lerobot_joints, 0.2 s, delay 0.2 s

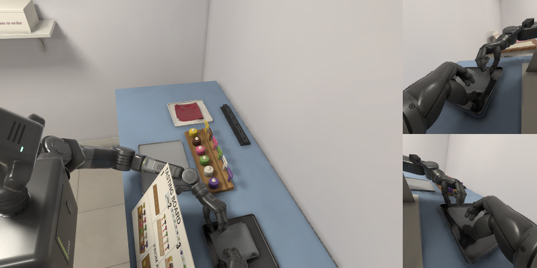R joints 37 34 -39 80 109 -46 -44, 527 -81 858, 0 66 -75, 62 59 51, 17, tips 15 31 124, 24 63 125, 6 63 125, -10 40 66, -21 39 59. L joints 42 31 -49 80 109 -37 -41, 532 30 857, 0 -66 -75, -62 59 -52, 19, tips 15 -30 125, 24 -64 125, 7 -64 125, -10 -40 66, -21 -39 60. Torso joints 292. Base. Camera 279 -419 1770, 25 71 -66, 96 -27 7
{"right_j1.pos": 36.8, "right_j2.pos": 33.5, "right_j3.pos": -39.0, "right_j4.pos": 80.3, "right_j5.pos": 109.0, "right_j6.pos": -45.5, "right_j7.pos": -44.1, "right_grip.pos": 17, "right_thumb_x.pos": 15.2, "right_thumb_y.pos": 31.1, "right_thumb_z.pos": 124.2, "right_index_x.pos": 24.1, "right_index_y.pos": 62.8, "right_index_z.pos": 125.2, "right_middle_x.pos": 6.3, "right_middle_y.pos": 62.5, "right_middle_z.pos": 125.3, "right_ring_x.pos": -9.6, "right_ring_y.pos": 39.8, "right_ring_z.pos": 66.4, "right_little_x.pos": -21.1, "right_little_y.pos": 38.8, "right_little_z.pos": 59.1, "left_j1.pos": 41.9, "left_j2.pos": 31.2, "left_j3.pos": -48.9, "left_j4.pos": 80.0, "left_j5.pos": 109.1, "left_j6.pos": -37.5, "left_j7.pos": -41.1, "left_grip.pos": 20, "left_thumb_x.pos": 15.2, "left_thumb_y.pos": -29.8, "left_thumb_z.pos": 124.6, "left_index_x.pos": 23.8, "left_index_y.pos": -63.5, "left_index_z.pos": 125.2, "left_middle_x.pos": 6.7, "left_middle_y.pos": -63.9, "left_middle_z.pos": 124.8, "left_ring_x.pos": -9.7, "left_ring_y.pos": -40.4, "left_ring_z.pos": 66.0, "left_little_x.pos": -21.1, "left_little_y.pos": -38.7, "left_little_z.pos": 60.0, "t1.pos": 292.3, "forward.pos": 0.0, "left.pos": 0.0, "turn_left.pos": 0.0}

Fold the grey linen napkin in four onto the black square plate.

{"right_j1.pos": 35.3, "right_j2.pos": 35.3, "right_j3.pos": -38.9, "right_j4.pos": 83.7, "right_j5.pos": 108.7, "right_j6.pos": -44.6, "right_j7.pos": -42.6, "right_grip.pos": 17, "right_thumb_x.pos": 15.2, "right_thumb_y.pos": 30.7, "right_thumb_z.pos": 124.8, "right_index_x.pos": 24.1, "right_index_y.pos": 62.9, "right_index_z.pos": 125.3, "right_middle_x.pos": 6.3, "right_middle_y.pos": 63.0, "right_middle_z.pos": 125.5, "right_ring_x.pos": -9.6, "right_ring_y.pos": 39.9, "right_ring_z.pos": 66.4, "right_little_x.pos": -20.9, "right_little_y.pos": 38.8, "right_little_z.pos": 59.1, "left_j1.pos": 40.8, "left_j2.pos": 32.9, "left_j3.pos": -48.4, "left_j4.pos": 82.4, "left_j5.pos": 109.2, "left_j6.pos": -37.4, "left_j7.pos": -40.5, "left_grip.pos": 20, "left_thumb_x.pos": 15.2, "left_thumb_y.pos": -29.9, "left_thumb_z.pos": 124.6, "left_index_x.pos": 23.8, "left_index_y.pos": -63.4, "left_index_z.pos": 125.2, "left_middle_x.pos": 6.1, "left_middle_y.pos": -64.3, "left_middle_z.pos": 124.9, "left_ring_x.pos": -9.8, "left_ring_y.pos": -40.5, "left_ring_z.pos": 65.2, "left_little_x.pos": -20.8, "left_little_y.pos": -38.6, "left_little_z.pos": 60.0, "t1.pos": 292.3, "forward.pos": 0.0, "left.pos": -0.1, "turn_left.pos": 0.0}
